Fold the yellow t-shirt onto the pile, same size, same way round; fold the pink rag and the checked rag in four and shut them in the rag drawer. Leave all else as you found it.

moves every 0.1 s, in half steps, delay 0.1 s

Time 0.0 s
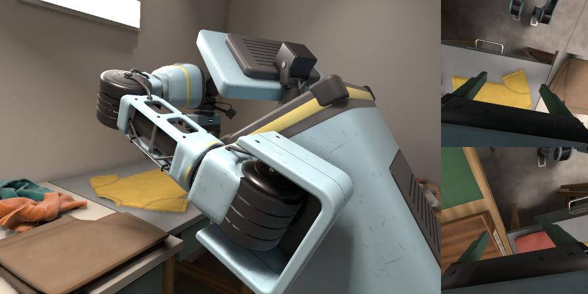C512 R572566539499600500442500419110e639541514 L490556457500600500442500418110e454514390

hold
R500496500 L500496500
R500484500e497496503 L500484500e496510507
R500468500e495486503 L500468500e497510512
R500456500502500501500e495476505 L500458500e501498511
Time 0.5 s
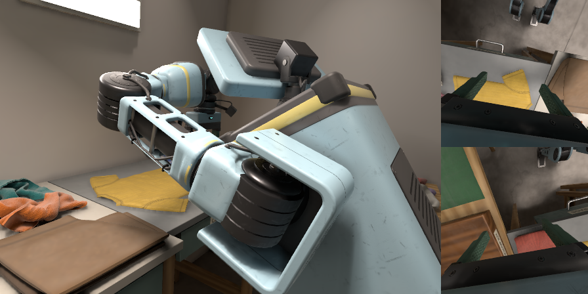C512 R572564539499600500442500419110e639540514 L490553457500600500442500418110e453514391

R502454499e493476504 L502454499e504490509
R500458500e495474503 L502458499501500502500e504486507
R500466500e498472501 L500468500e501484504
R500464500500500500500e500468500 L498466499e503478503
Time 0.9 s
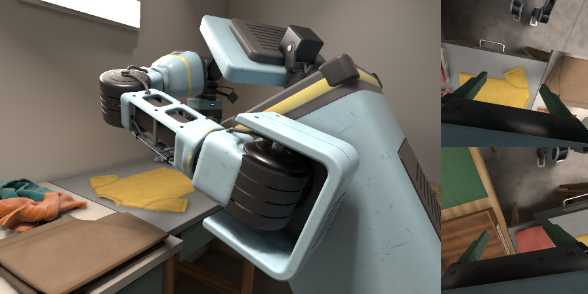C512 R573555538499600501442500419110e637535515 L490544457499600501442500418110e454513392

R499460502e500464500 L500460500e505474503
R500462500e500464500 L500462500e505474503
R500462500e500464500 L500462500e506476502
R500464500e501466498 L500464500e506476502
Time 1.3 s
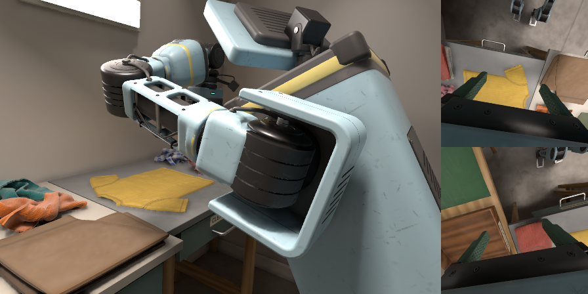C512 R572546538499600501442500419110e637528516 L490536457499600501442500418110e455507393

R502470501e502470499 L500470500e503478503
R502472501e502470499 L500472500e506480502
R500470500e502468499 L500472500e506482502
R500470500e503466497 L500472500e508484500
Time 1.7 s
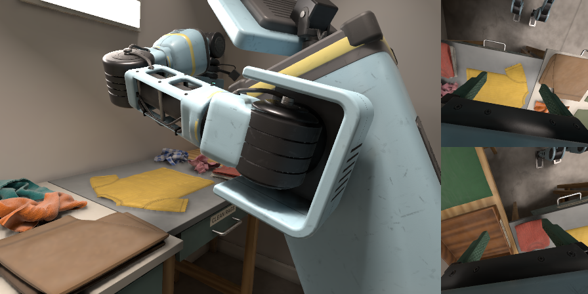C512 R573539539499600501442500419110e637520515 L490529457499600501442500418110e456503393

R500470500e502464499 L500472500e508484502
R500474500e503464497 L500476500e508488502
R500488500e505466495 L499488502499500498500e508498502
R499498502501500498500e505480497 L499500502e506508502
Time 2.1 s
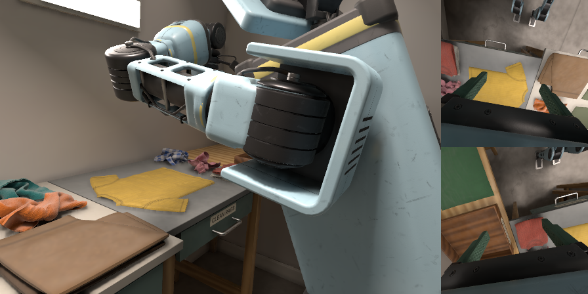C512 R573533539499600501442500419110e638513515 L490523457499600501442500418110e458499393

Re500496500
hold
hold
hold
